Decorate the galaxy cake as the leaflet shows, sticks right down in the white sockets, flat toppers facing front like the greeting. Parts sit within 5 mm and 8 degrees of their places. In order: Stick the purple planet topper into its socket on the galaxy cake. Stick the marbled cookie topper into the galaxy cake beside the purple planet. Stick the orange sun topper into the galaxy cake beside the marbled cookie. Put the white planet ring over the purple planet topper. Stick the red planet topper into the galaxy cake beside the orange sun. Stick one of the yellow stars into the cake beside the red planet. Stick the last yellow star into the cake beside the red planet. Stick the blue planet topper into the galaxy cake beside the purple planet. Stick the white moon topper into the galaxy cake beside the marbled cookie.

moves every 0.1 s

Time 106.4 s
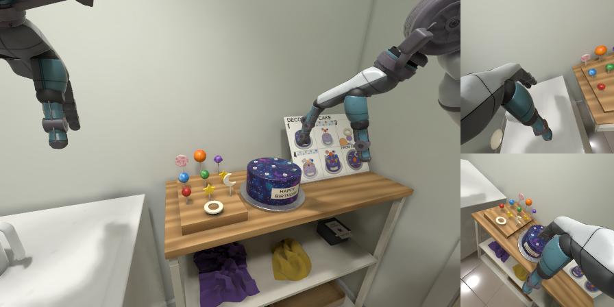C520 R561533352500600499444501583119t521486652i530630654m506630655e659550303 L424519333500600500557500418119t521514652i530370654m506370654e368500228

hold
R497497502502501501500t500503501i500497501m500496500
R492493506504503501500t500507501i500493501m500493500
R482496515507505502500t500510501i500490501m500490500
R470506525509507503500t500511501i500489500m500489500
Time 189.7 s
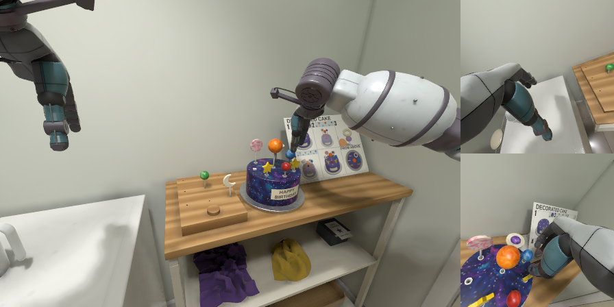C520 R561548406497598517546486588048t522524653i530592654m506592655e646537322 L424520333500600500557500418119t521514652i530370654m506370654e367501228

hold
Rt500499500i500502501m500500499
Rt499491501i498512502m500489494
Rt499478502i495525502m501469473
Rt500472500i493528499m502466454
Rt501473498i494525496m503476450
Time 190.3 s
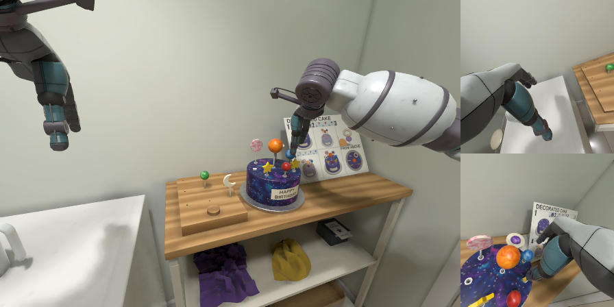C520 R561549406497599517546486588064t521504655i525615657m507563629e646537322 L424520333500600500557500418119t521514652i530370654m506370654e368501228

Rt501482497m502491469
Rm501498484
Rm500499493
hold
R499497499500499500500t500503501i500497501m500500498
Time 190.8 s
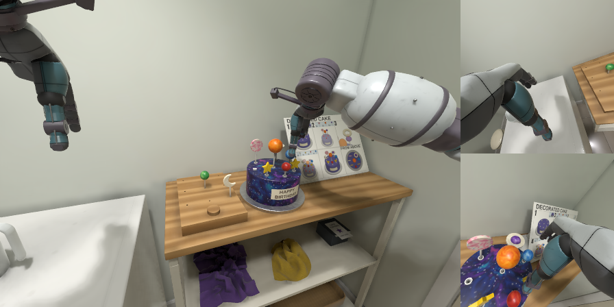C520 R561549406497599517546486588084t521487652i522629653m508554594e646537322 L424520333500600500557500418119t521514652i530370654m506370654e368501228

R498491499500497500500t500507501i500493501
R494486498499496499500t500510501i500490501
R490486497499495499500t500511501i500490501
R483489494499494499500t500511500i500490500
R476492492499493499500t499511500i499490500
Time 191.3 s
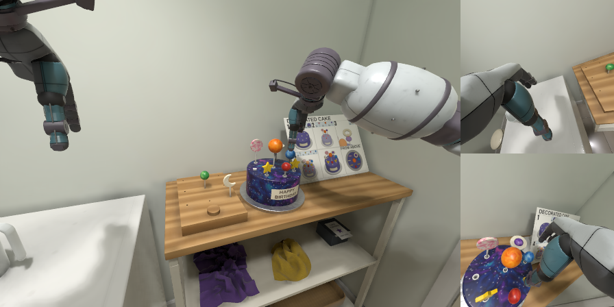C520 R557543405497599516539487591065t522500654i522616655m509554593e644535323 L424520333500600500557500418119t521514652i530370654m506370654e368501228

R471494491498492499500t500510500i500489500
R468496490498492499500t500510500i500489500
R467498489499492499500t500510500i500489500
R466500488499492499500t500510500i500489500
R466502488499492499500t500509500i500489500
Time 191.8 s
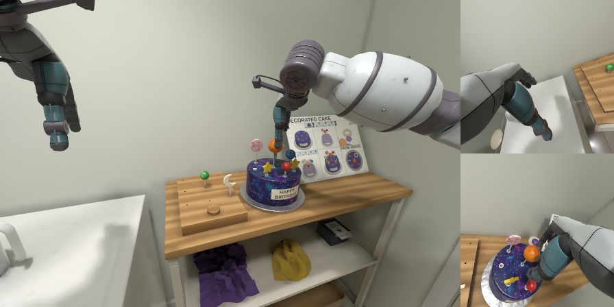C520 R542542399497599513526488596041t521515653i522599655m509554593e638528328 L424520333500600500557500418119t521514652i530370654m506370654e368501228

R466504489498492499500t500509500i500489500
R466507489498492499500t500509500i500497500e486491511
R466509489498492500500t500509500i500503500e486494511
R467511489499492500500t500510500e487495510
R468512489499492499500t500499500i500495500e486493510
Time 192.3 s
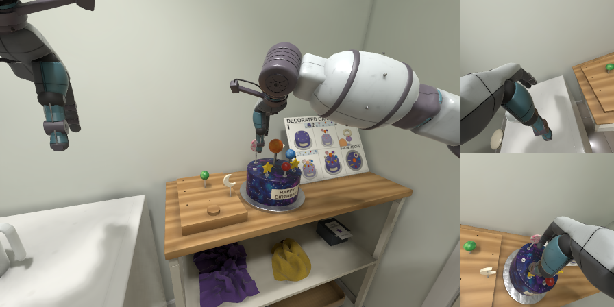C520 R525545394497599510513490599025t521528654i522594655m509554593e631523334 L424520333500600500557500418119t521514652i530370654m506370654e368501228

R469514489498492499500t501501499i501489499m500500498e485493510
R469515490498492499500t500502500i500497500m499500500e485494510
R469516490499492499500t500505500i500499500
R470516490499492499500i500498500m500500501
R472517491499493500500t500503500
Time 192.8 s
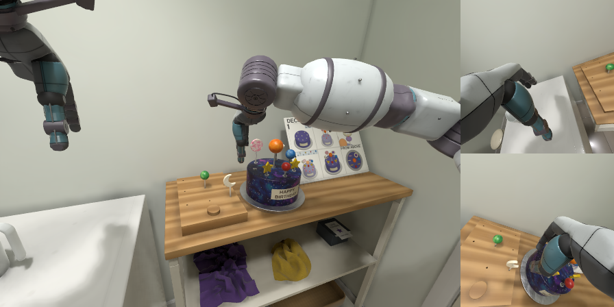C520 R509552388499600508499492600018t521532653i522588655m508554593e622519339 L424520333500600500557500418119t521514652i530370654m506370654e368501228

R475518492498493500500i501495500
R480518493498493500500i500499500
R485516495499494500500t500506498i500496499m500500498
R491514497500496500500t500501500i500499500m500500501
R494513499500497500500t500502500i500498500m499500500
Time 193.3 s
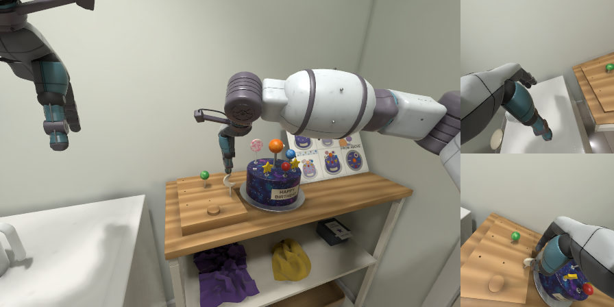C520 R500560385499600506488494599011t522536652i523582654m509554592e618519342 L424520333500600500557500418119t521514652i530370654m506370654e368501228

R497510500499497500500t500505499i500495499m500500498
R499505500t500498500i500501500m500500501
Ri500501500m500500501
hold
Ri500500501
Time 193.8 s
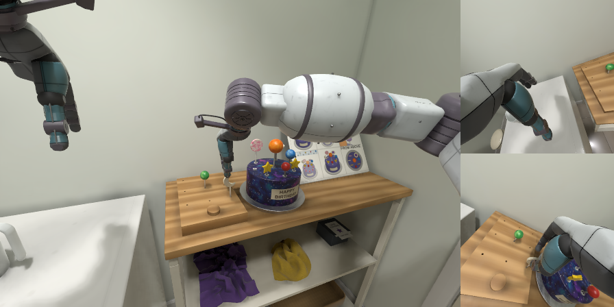C520 R499563385499600505486495599013t521534653i523582654m508554593e618519342 L424520333500600500557500418119t521514652i530370654m506370654e368501228

R500501500t500501501i500501501
R500509500t500504500i500497500e500508502
R500519501t500505500i500495500e501510502
R501523501t500503499i500495499m500500499
R501521501501500500500t500501500i500499500m500501500
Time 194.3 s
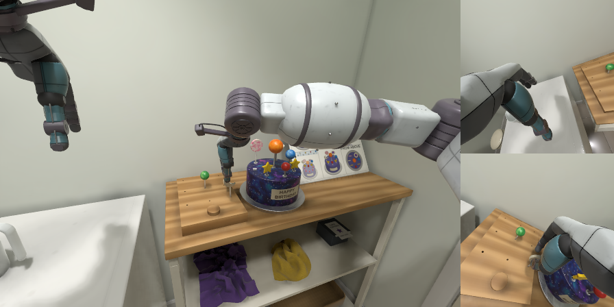C520 R499569386499600505486495599008t522538653i523579655m508554593e618522342 L424520333500600500557500418119t521514652i530370654m506370654e368501228

R500512500t500499500i500499500
Rt500503499i500496499m500500499
Rt500500501i500499500m500499500
Rt500501500i500499500
Rt500505499i500496499m500500498
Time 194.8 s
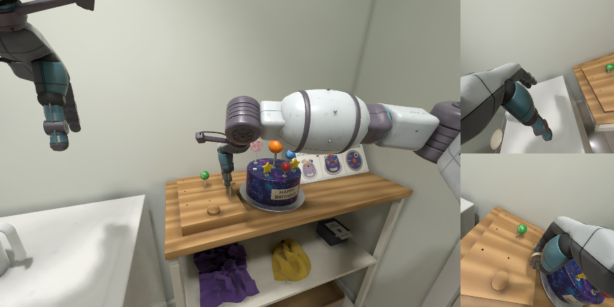C520 R499572386499600506486494599006t522539653i524577655m508554593e618523342 L424520333500600500557500418119t521514652i530370654m506370654e368501228

Rt500502500i500499501m500500501
Rt499504500i500497500
Rt500502501i500498501m500500502
Rt500503500i501495500
Rt500504500
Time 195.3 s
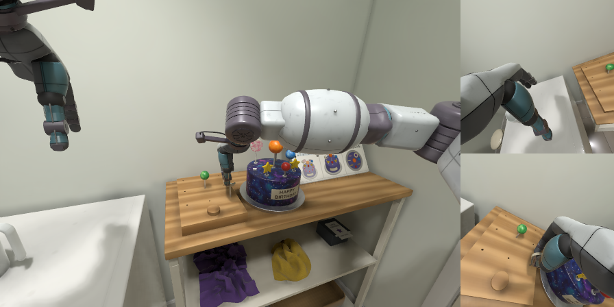C520 R499572386499600506486494599000t521544653i524572655m508554593e618523342 L424520333500600500557500418119t521514652i530370654m506370654e368501228

Rt500504500i501495500
Rt500504500i500495500
Rt500502499i500496499m500500499
Rt501507497i501492496m500500496
Rt501511496i502489495
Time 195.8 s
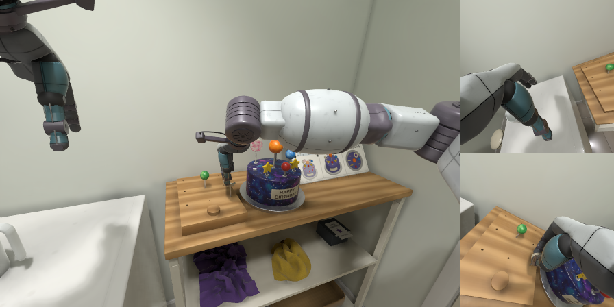C520 R499572386499600506486494599000t521545653i524569655m508554591e618523342 L424520333500600500557500418119t521514652i530370654m506370654e368501228

R500495500m500500496
R500486500m500500496
R500474500m500500496
R500465501m500500496
R505457504m500500496e502491497
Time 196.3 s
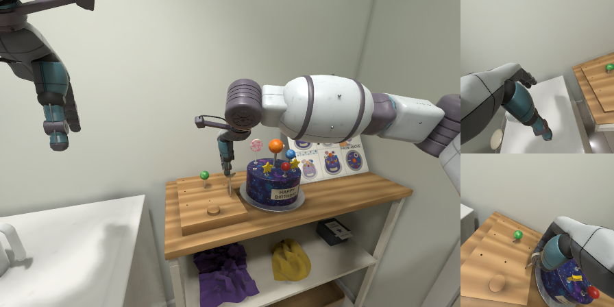C520 R499561386499600506486494599000t521546653i525569654m508554585e618520342 L424520333500600500557500418119t521514652i530370654m506370654e368501228

R515453510499499501500
R525453517m500500496
R532456521499499501500
R536466523500499501500m500501497
R539480526500499501500
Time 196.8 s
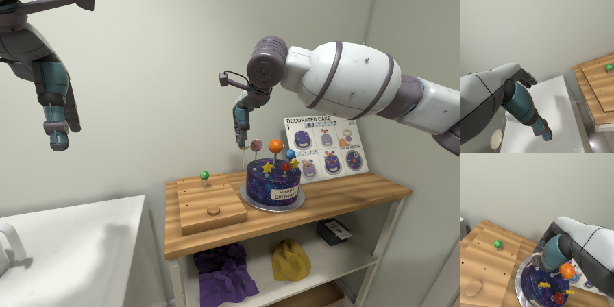C520 R513541395497600504484495599000t521546653i525569654m508555580e625519337 L424520333500600500557500418119t521514652i530370654m506370654e368501228

R535493523500499501500
R525502517e513514493
R513505509
R505504504
hold
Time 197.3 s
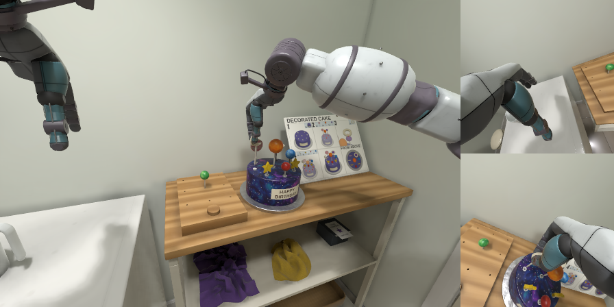C520 R522541401496600504483495598000t521546653i525569654m508555580e631524333 L424519333500600500557500418119t521514652i530370654m506370654e368501228

hold
hold
R500505499
R499510498499501499500
R499513498
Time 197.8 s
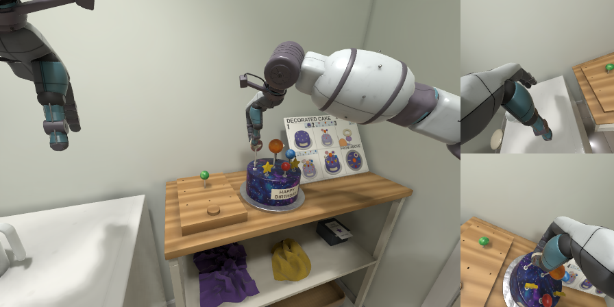C520 R522543400497600503484496599000t521546653i525569654m508555580e631524333 L424519333500600500557500418119t521514652i530370654m506370654e367501228

R499513499500501499500
R500517500500501500500
R500521500500502500500
R501523500500502500500
R500520500500502500500
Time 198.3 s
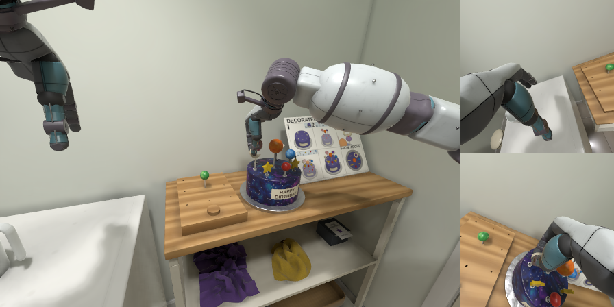C520 R522553400497600504487496599000t521546653i525569654m508555580e632526333 L424520333500600500557500418119t521514652i530370654m506370654e368501228

R500512500
hold
R500500500
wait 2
R500501500t501505499i501495499
Rt499500500i500499500
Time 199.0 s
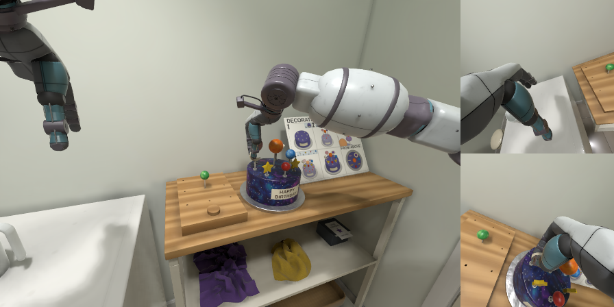C520 R522555400497600504487496599000t521546653i525569655m508555580e633527333 L424520333500600500557500418119t521514652i530370654m506370654e368501228

R500501500t500499500i500501500
R500501500
Rt501499500i500501500
R500498500i500501500
R500491500t500495500i499505500m500500501
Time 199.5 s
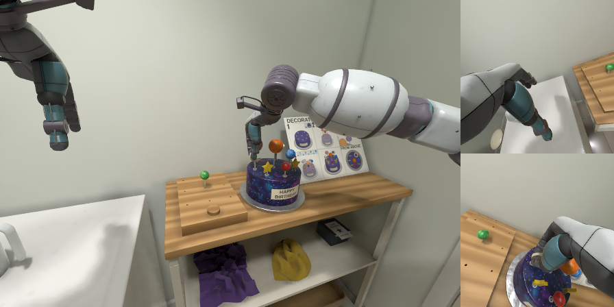C520 R522555400497600504487496599000t521544653i524571655m508555580e633527333 L424520333500600500557500418119t521514652i530370654m506370654e368501228

R500482500t500494500i499507500m500499506
R500471499m500499505
R501463498m500497506e493489503
R505456496m500498505e494489502
R511456491m500498505e500492498
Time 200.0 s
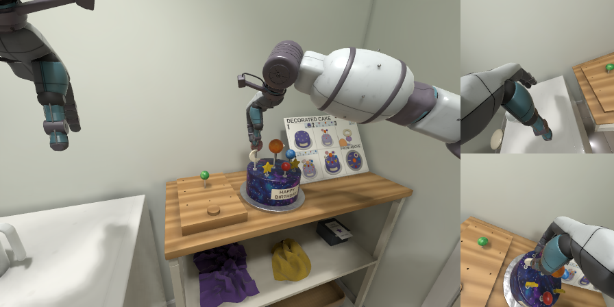C520 R523541400497600503487496599007t521538653i524578655m509553587e631523333 L424520333500600500557500418119t521514652i530370654m506370654e368501228

R521464482m500500503
R530475474m500501502
R534484472m500501502
R531489474m500501502
R523493481m500501502
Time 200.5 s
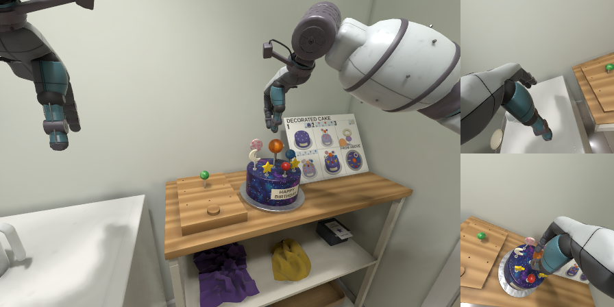C520 R536528388497600504487495599007t521538653i523578655m509553591e639526327 L424519333500600500557500418119t521514652i530370654m506370654e367501228

R515496488
R507498494m500501501
hold
R500500500
hold
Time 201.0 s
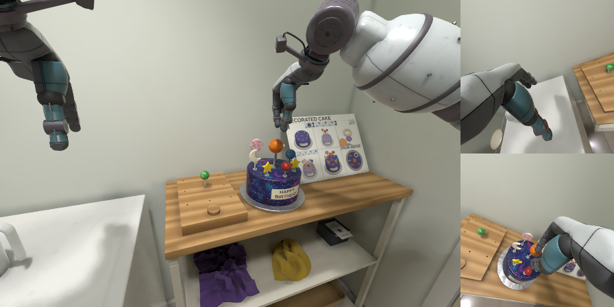C520 R540526385497600504487496599008t521538653i523578655m509554593e641527325 L424519333500600500557500418119t521514652i530370654m506370654e368501228

hold
hold
hold
hold
hold
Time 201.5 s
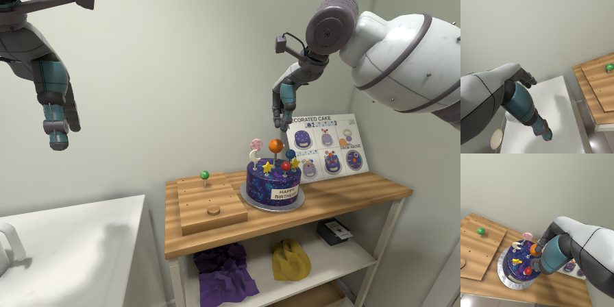C520 R540527385497600503487496599008t521538653i523578655m509554593e641527325 L424519333500600500557500418119t521514652i530370654m506370654e368501228

hold
hold
hold
hold
hold
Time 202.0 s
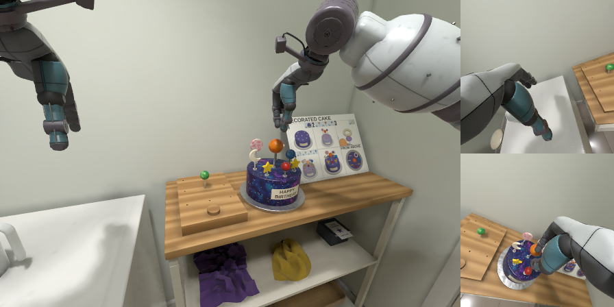C520 R540527385497600503487496599008t521538653i523578655m509554593e641527325 L424519333500600500557500418119t521514652i530370654m506370654e368501228

done
